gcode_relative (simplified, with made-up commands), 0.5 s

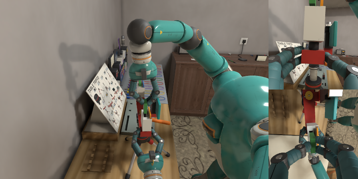R 451 117 418, -12 -2 -99, -98 -14 12, 4, tips 0 -11 144, 12 11 145, -12 10 146. L 444 121 276, 18 -92 34, -98 -19 0, 35, tips 0 27 145, 12 -26 146, -12 -25 146. Base. Camera 453 655 747, 6 -88 -47, -100 -8 1

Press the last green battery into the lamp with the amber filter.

T1 G91 G1 X-1.6 Y0.6 Z-13.6 A0.2 B-1.2 C0.9 S0.0
T2 G91 G1 X0.0 Y0.0 Z0.0 A0.0 B0.0 C0.0 S20.7
